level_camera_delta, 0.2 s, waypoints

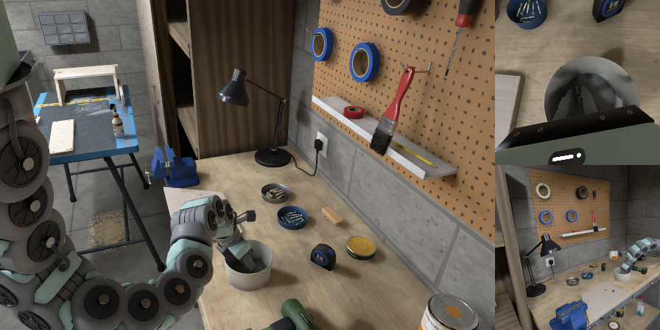R 1 800 800, 34 91 25, 60 0 -80, 19. Base. Camera 826, 0 50 87, 100 0 0

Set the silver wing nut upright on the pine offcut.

R501506501501500499500 B500500500
